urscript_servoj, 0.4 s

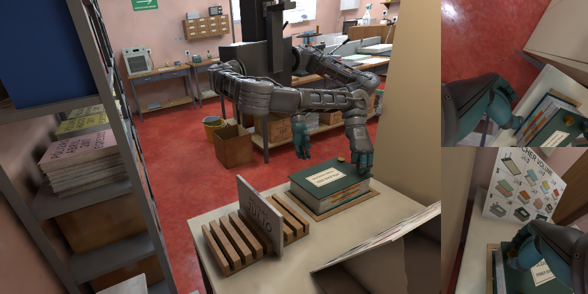R joints 89 19 -103 93 56 -95 120, 563 -66 86, 0 0 -100, 73 -68 0, 17, tips 15 31 124, 24 64 125, 6 62 125, -10 43 55. L joints 64 25 -105 135 17 -82 -99, 342 -54 60, 80 -55 -25, 20 -14 97, 41, tips 15 -19 124, 21 -74 125, 4 -75 125, -13 -75 121. Torso joints 299. Base. Camera 918 -785 569, -78 43 -45, 54 83 -12
servoj([1.5608, 0.3343, -1.7996, 1.6309, 0.9803, -1.6622, 2.0924]) # right
rq_move(210) # right
set_thumb([0.015, 0.031, 0.124]) # right
set_index([0.024, 0.064, 0.125]) # right
set_middle([0.006, 0.062, 0.125]) # right
set_ring([-0.010, 0.043, 0.055]) # right
servoj([1.1213, 0.4439, -1.8289, 2.3516, 0.2997, -1.4262, -1.7271]) # left
rq_move(147) # left
set_thumb([0.015, -0.019, 0.124]) # left
set_index([0.021, -0.074, 0.125]) # left
set_middle([0.004, -0.075, 0.125]) # left
set_ring([-0.013, -0.075, 0.121]) # left
set_torso([0.299])
set_base([0.000, 0.000, 0.0000])

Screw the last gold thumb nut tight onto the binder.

servoj([1.6035, 0.5168, -1.8513, 1.8104, 0.8608, -1.2888, 1.6335]) # right
rq_move(174) # right
set_thumb([0.015, 0.023, 0.124]) # right
set_index([0.024, 0.070, 0.125]) # right
set_middle([0.006, 0.071, 0.125]) # right
set_ring([-0.010, 0.042, 0.059]) # right
servoj([1.1192, 0.4437, -1.8318, 2.3486, 0.2955, -1.4236, -1.7264]) # left
set_thumb([0.015, -0.018, 0.124]) # left
set_index([0.021, -0.075, 0.125]) # left
set_middle([0.004, -0.076, 0.125]) # left
set_ring([-0.012, -0.075, 0.121]) # left
set_torso([0.300])
set_base([0.000, 0.000, -0.0002])
